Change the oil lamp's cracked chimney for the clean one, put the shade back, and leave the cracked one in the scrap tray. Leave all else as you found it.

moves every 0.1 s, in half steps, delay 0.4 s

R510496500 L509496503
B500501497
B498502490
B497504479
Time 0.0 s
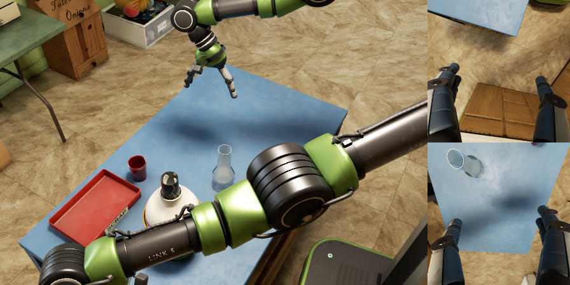C547 R502695486500600500407500538126t500425646i512574647m488574647e566608483 L469695305500600500593500463126t500575645i512426647m488426647e533621340

B495506467
B494508457
B492509448
L509494503 B492511439
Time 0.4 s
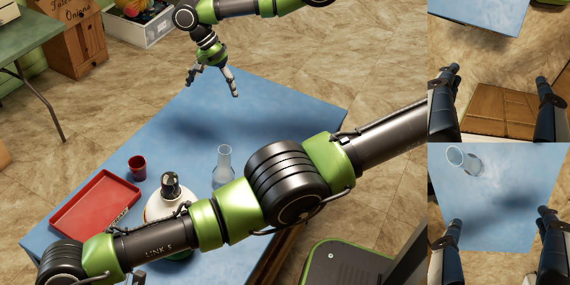C547 R503695489501600500408501539126t500425646i512574647m488574647e567609484 L467695308500600500592500461126t500575645i512426647m488426647e532621341

B491512431
B490514426
B489514422
B489515418
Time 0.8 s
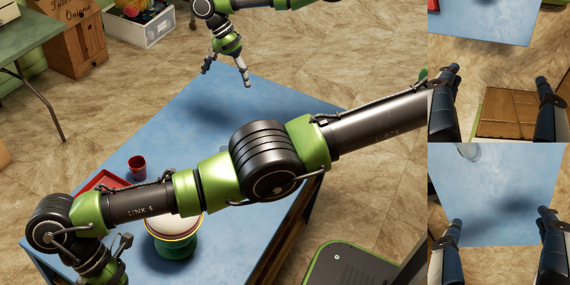C547 R515695504501600500414500551126t500425646i512574647m488574647e577609490 L456695329500600500586500449126t500575645i512426647m488426647e526621352

B489515416
B488516417
B488515419
B489514422
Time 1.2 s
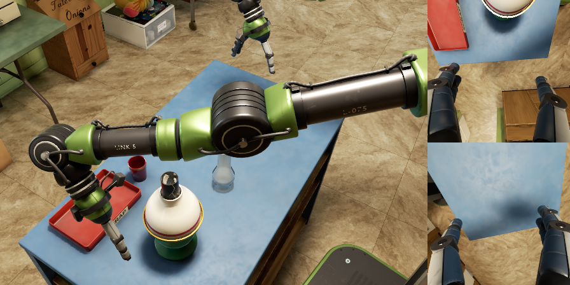C547 R540695525501600500427501568126t500425646i512574647m488574647e596609498 L444695367501600500573500432126t500575645i512426647m488426647e517620374

B490513426
B491513432
B492511439
B493510448
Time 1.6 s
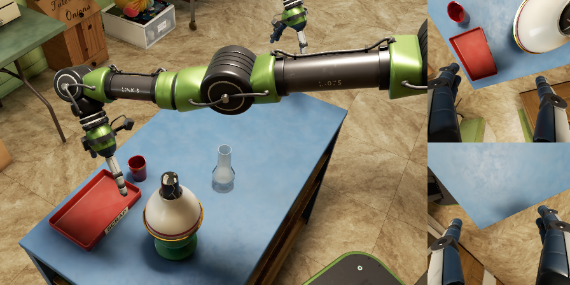C547 R571695541500600500445501584126t500425646i512574647m488574647e620609502 L441695411501600500555500416126t500575645i512426647m488426647e513620400

B494508458
B495506468
B497503478
B498501489
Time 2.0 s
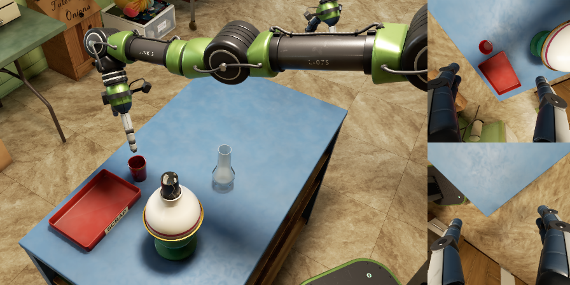C547 R598695549500600500462500593126t500425646i512574647m488574647e640609501 L446695446500600500538500408126t500575645i512426647m488426647e515620422

hold
hold
hold
L499504481503508500500t500493500i500507500m500507500
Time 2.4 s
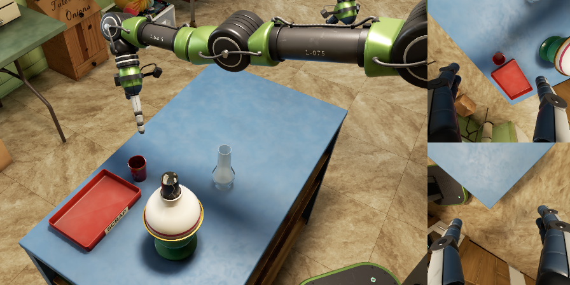C547 R611695551500600500470500595126t500425646i512574647m488574647e649609499 L450695461500600500530500405126t500575645i512426647m488426647e517620433

L490512468506518501500t500488500i500512500m500512500
L482516449510530500500t500488500i500512500m500512500
L478510440511538502500t500489500i500511500m500511500
L479500432511544502500t500489500i500511500m500511500
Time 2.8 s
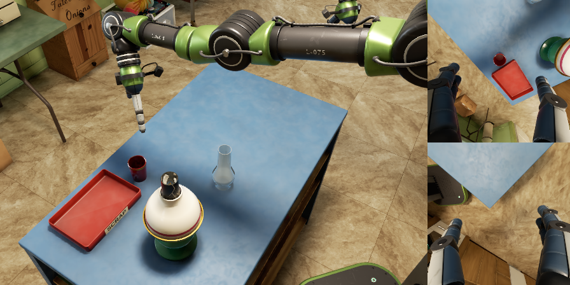C547 R611695551500600500470500595126t500425646i512574647m488574647e650609499 L450695461500600500530500405126t500575645i512426647m488426647e518620434

L484488431511546502500t500489500i500511500m500511500
L489478432510546500500t500489500i500511500m500511500
L497470429508546501500t500500499i500500499m500500499
L503464427507546503500t500492500i500506500m500506500
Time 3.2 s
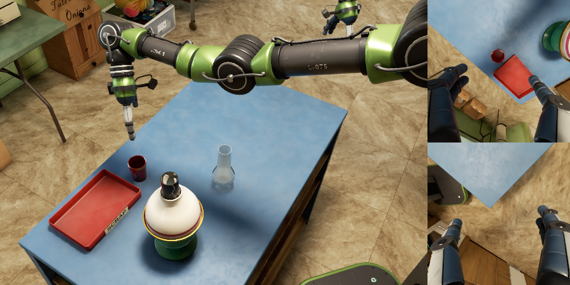C547 R611695551500600500470500595126t500425646i512574647m488574647e650609499 L446698453501600505512505401103t500561646i512441647m488441647e520631428

L511460424505546504500t500498500i500503500m500503500
L518456424505546504500t500495500i500505500m500505500
L525456424502546503500t500492500i500507500m500507500
L532458424501546504500t500480498i500515499m500515499
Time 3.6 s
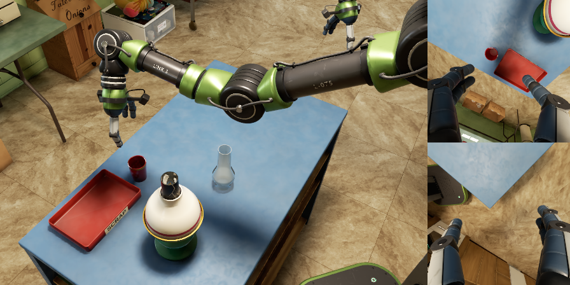C547 R611695551500600500470500595126t500425646i512574647m488574647e650609499 L443694441503599511484511402085t500552646i512450647m488450647e524644419

L539462424498546504500t500495500i500504500m500504500
L547466424498546504500t500505500i500497500m500497500
L551470423497546502500
L557476424495546503500
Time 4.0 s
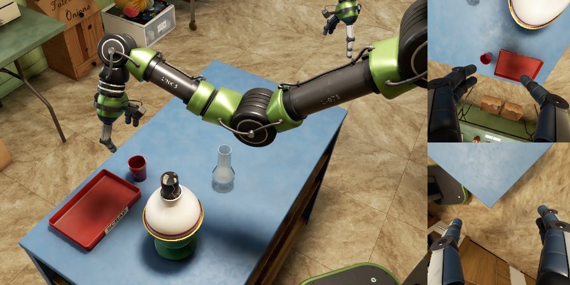C547 R611695551500600500470500595126t500425646i512574647m488574647e650609499 L446687428504599513457513411072t500544646i512456647m488456647e529654411

L562482425493546505500
L567488429493546505500
L572492432493546505500
L576498437492544506500
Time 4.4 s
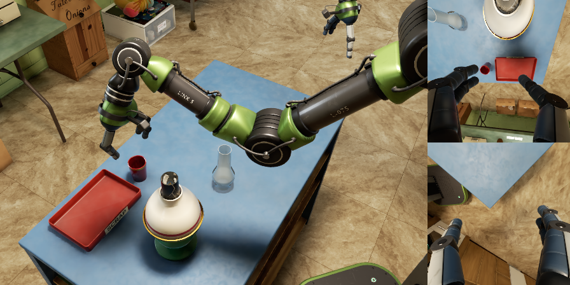C547 R611695551500600500470500595126t500425646i512574647m488574647e650609499 L453681415505599511434511426071t500544646i512457647m488457647e536662403

L575504443492542506500
L567506453492534503500
L555506464494528502500
L536504478
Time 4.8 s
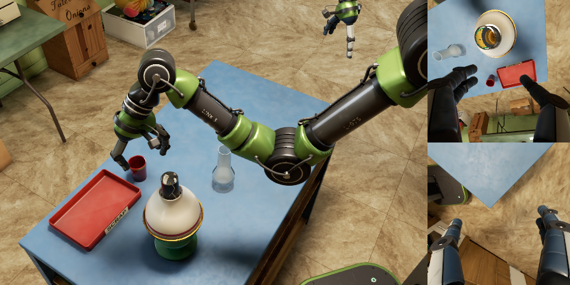C547 R611695551500600500470500595126t500425646i512574647m488574647e650609499 L465680403504600506416506447073t500546646i512456647m488456647e547670397

L518502490500508500500
L505500497
hold
hold
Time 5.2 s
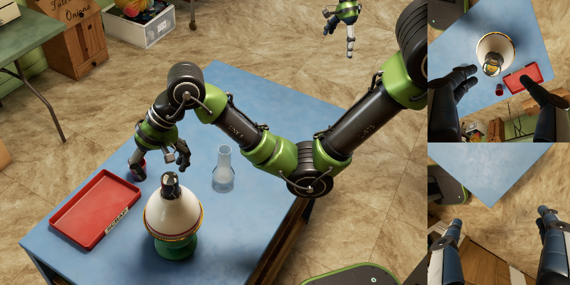C547 R611695551500600500470500595126t500425646i512574647m488574647e650609499 L476681395502600501406502465073t500546646i512456647m488456647e558676392

hold
hold
L505496497
L506496498
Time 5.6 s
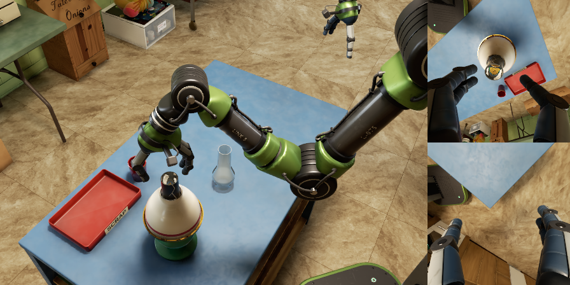C547 R611695551500600500470500595126t500425646i512574647m488574647e650609499 L476681394502600501406502467073t500546646i512456647m488456647e561677392

hold
hold
L503498498
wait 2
L505514504
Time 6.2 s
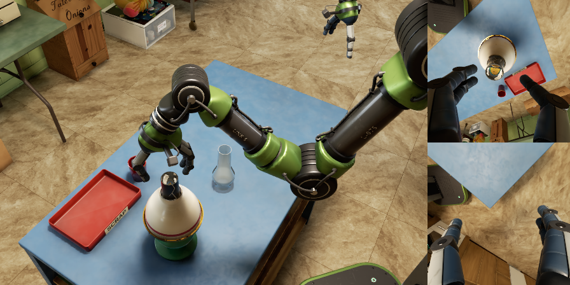C547 R611695551500600500470500595126t500425646i512574647m488574647e650609499 L477681394502600501406502467073t500546646i512456647m488456647e561677392

L507534510
L510560515
L510578515498500501500t500497500i500503500m500503500
L507586510t500495500i500504500m500504500
L505586504t500497500i500503500m500503500
L503572498t500490500i500510500m500510500
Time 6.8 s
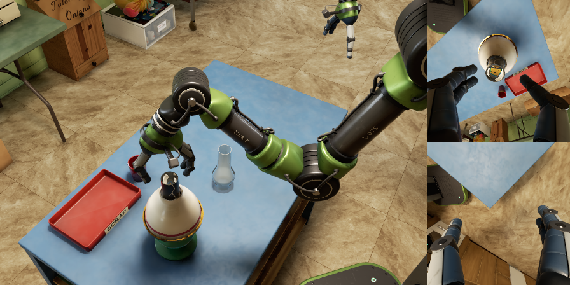C547 R611695551500600500470500595126t500425646i512574647m488574647e650609499 L477685395502600501406502467073t500546646i512456647m488456647e562678392

L503554498t500497500i500502500m500502500
L502530499t500490498i500508499m500508499
Lt500495500i500505500m500505500
Lt500495500
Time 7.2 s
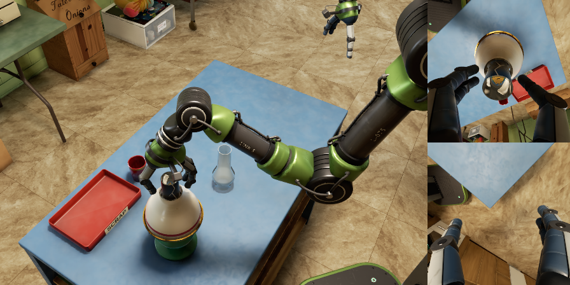C547 R611695551500600500470500595126t500425646i512574647m488574647e650609499 L478699397502600500406502467067t500542646i512459647m488459647e570680391

L503498498t500499500i500501500m500501500
Lt500491498i500506499m500506499
Lt500484496i500512498m500512498
Lt500480495i500515497m500515497
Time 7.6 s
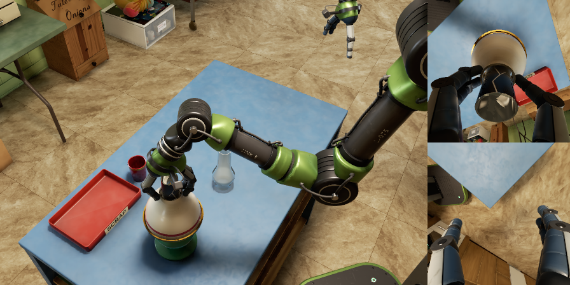C547 R611695551500600500470500595126t500425646i512574647m488574647e650609499 L478705397501600500406501467052t500535645i512465646m488465646e573681391

hold
Lt500480495i500516497m500516497
L503496498
L503482498
L503464498
L502434499
L503408500
L503388500
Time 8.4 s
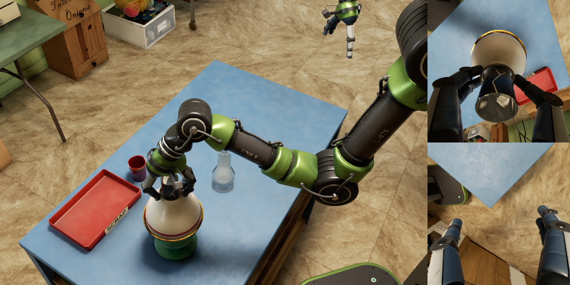C547 R611695551500600500470500595126t500425646i512574647m488574647e650609499 L478705397502600500406502467049t500533645i512466646m488466646e573681391

L504382499
L503392498
L503412498
L502446499
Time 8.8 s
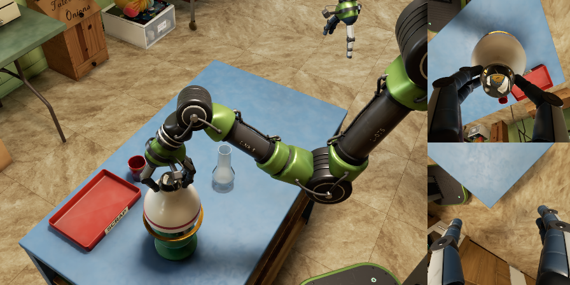C547 R611695551500600500470500595126t500425646i512574647m488574647e650609499 L478694397501600500406501467049t500532645i512466646m488466646e570680391

hold
L503492498
hold
hold
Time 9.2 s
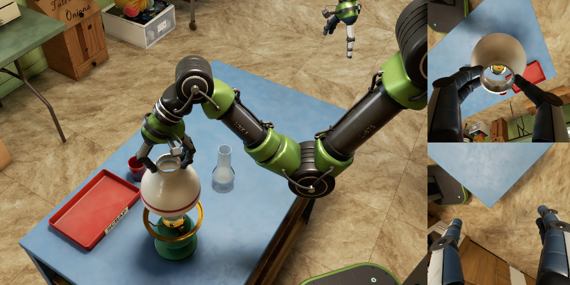C547 R611695551500600500470500595126t500425646i512574647m488574647e650609499 L478677397501600500406501467049t500532645i512466646m488466646e560677393

L504472502
L504446509
L502420530500502500500
L503414554502504499500
L505426587502506499500
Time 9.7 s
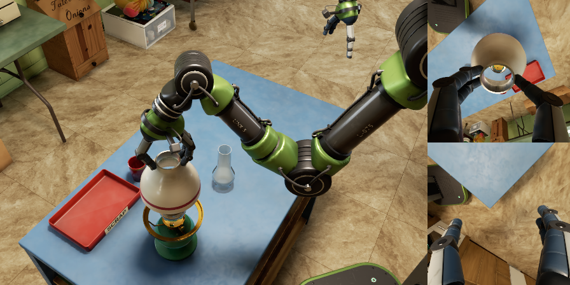C547 R611695551500600500470500595126t500425646i512574647m488574647e650609499 L478675397502600500406501467049t500532645i512466646m488466646e558676393

L505446611500508500500
L504474629500508500500
L506494635500508500500
L506510635502508499500
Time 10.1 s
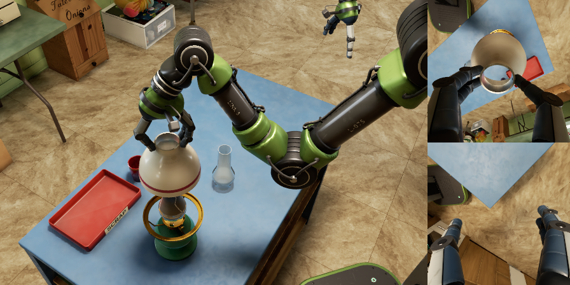C547 R611695550500600500470500595126t500425646i512574647m488574647e650609499 L478663403502600500405502468049t500532645i512466646m488466646e551673396

L505522633501508502500
L504532629501508502500
L506542627501508502500
L506556620503508500500
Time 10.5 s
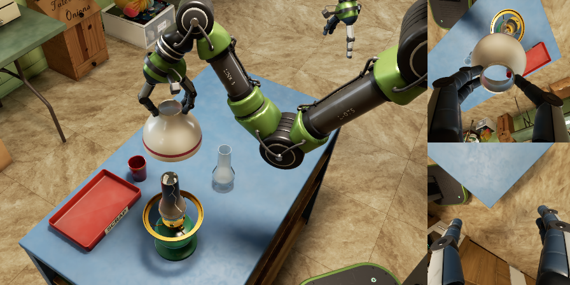C547 R611695551500600500470500595126t500425646i512574647m488574647e650609499 L478659426502600500404502472049t500532645i512466646m488466646e546668407

L505568616503508500500
L504582604502508499500
L505592594500506500500
L504604580501506502500
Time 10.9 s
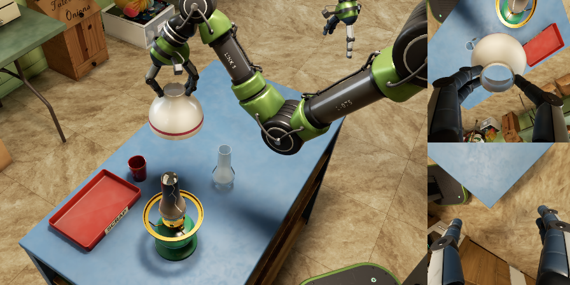C547 R611695551500600500470500595126t500425646i512574647m488574647e650609499 L479665449502600500403502477049t500532645i512466646m488466646e549667416

L504614568
L505622555501504502500
L503626547
L502630535
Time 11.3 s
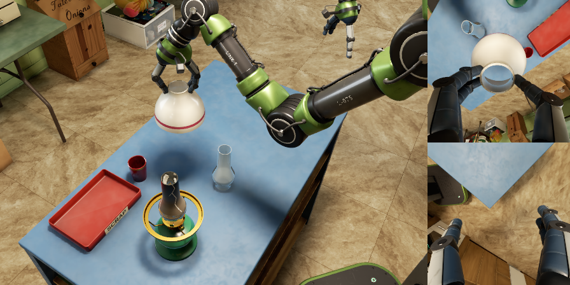C547 R611695551500600500470500595126t500425646i512574647m488574647e650609499 L479680467502600499402502481049t500532645i512466646m488466646e552667422

L503632525503502500500
L503634518
L502632510
L503622505
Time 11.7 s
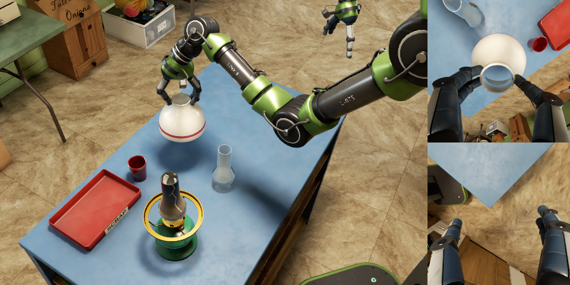C547 R611695551500600500470500595126t500425646i512574647m488574647e650609499 L479702478502600499401502483049t500532645i512466646m488466646e556668423

L503606500
L503580498
L502552496
L502526496
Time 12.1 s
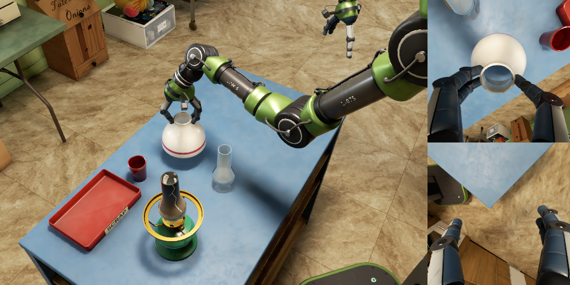C547 R611695551500600500470500595126t500425646i512574647m488574647e650609499 L479725481502600500401502484049t500532645i512466646m488466646e558669423

hold
hold
hold
hold
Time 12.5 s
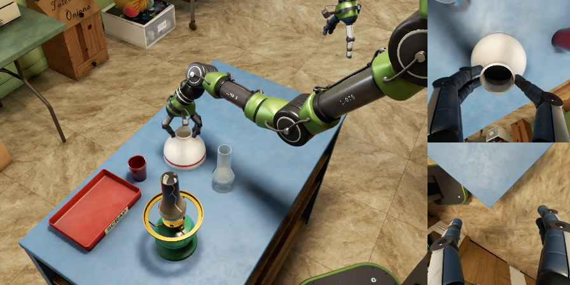C547 R611695551500600500470500595126t500425646i512574647m488574647e650609499 L479740482502600500401502484049t500532645i512466646m488466646e557668424

Lt500486497i500512498m500512498
Lt500495499i500504499m500504499
Lt500501500i500499500m500499500
Lt500502500i500498500m500498500
Lt500503500i500497500m500497500
Lt500503500i500497500m500497500
L502496499t500503500i500497500m500497500
Lt500503500i500499500m500499500
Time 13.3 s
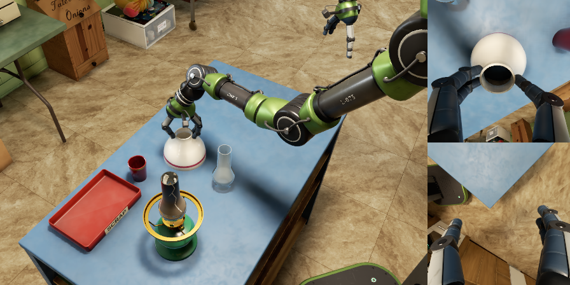C547 R611695551500600500470500595126t500425646i512574647m488574647e650609499 L479740482502600500401502484052t500534645i512465646m488465646e557668424

hold
hold
L502494499t500501501
Lt500501501
hold
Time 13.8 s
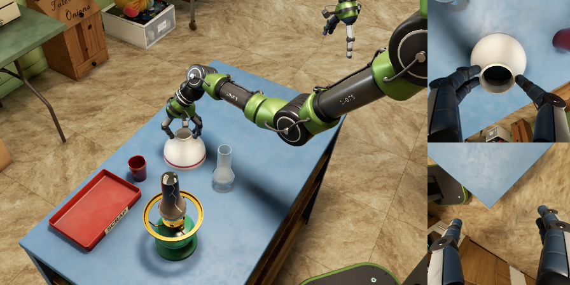C547 R611695551500600500470500595126t500425646i512574647m488574647e650609499 L479740481502600500401502484059t500537645i512462646m488462646e557668424

hold
L503474498
L502448496t500494499i500504500m500504500
L502414486500500503500t500498500i500502500m500502500
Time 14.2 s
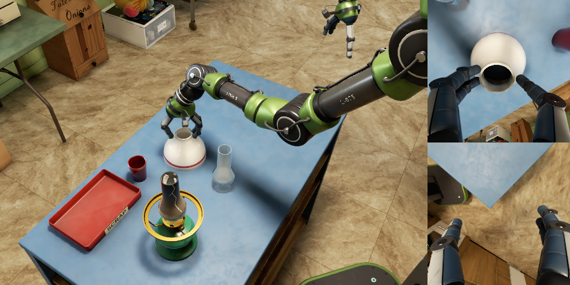C547 R611695551500600500470500595126t500425646i512574647m488574647e650609499 L479740482502600500401502484061t500539645i512462646m488462646e557668424

L503396469500498503500t500493499i500506500m500506500
L504388446499496506500t500501500i500501500m500501500
L503392424499496506500
L503402410497496507500i500498500
L502408398497494507500m500499500
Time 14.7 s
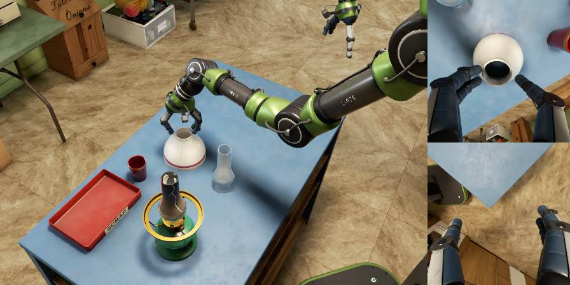C547 R611695551500600500470500595126t500425646i512574647m488574647e650609499 L479733481501600500401501484056t500536645i512464646m488464646e558669423

L503416393496494508500
L503420388497492509500
L503426386497492509500
L504430383497492509500
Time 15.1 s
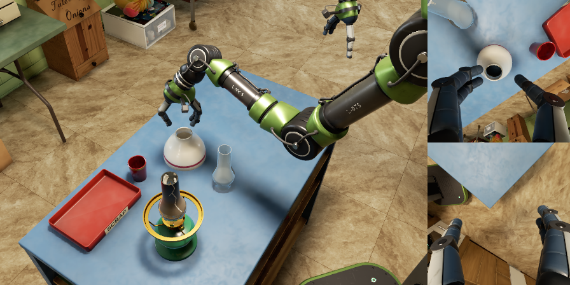C547 R611695551500600500470501595126t500425646i512574647m488574647e650609499 L479714470498600500402498482054t500537645i512465646m488465646e562673416

L504434383497492509500
L502434381495492511500
L502436381495492511500
L503440378494492509500
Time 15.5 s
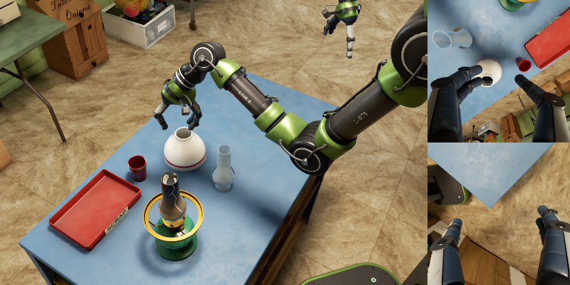C547 R611695551500600500470501595126t500425646i512574647m488574647e650609499 L479700451492600499403492478055t500537645i512464646m488465646e566677408

L503444378495492511500
L503450376495494511500
L503460378495494511500
L503476388496494508500
